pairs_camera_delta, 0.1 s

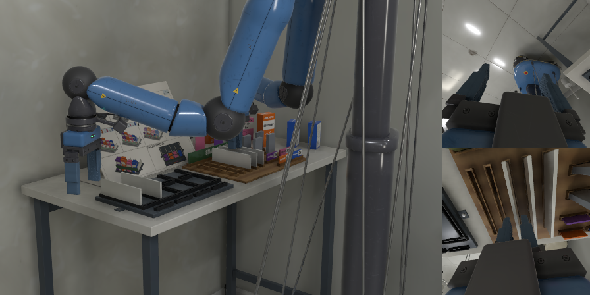R 44 -10 2278, 0 97 25, 63 -19 75, 19. L -308 77 1553, -1 97 25, 25 -24 94, 94. Base. Camera 640, 0 -97 -25

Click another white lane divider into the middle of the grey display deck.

R: position x=+0 y=+7 z=+2 | L: position x=+0 y=+0 z=+0 | base forward=+0 left=+0 turn_left=+0.0
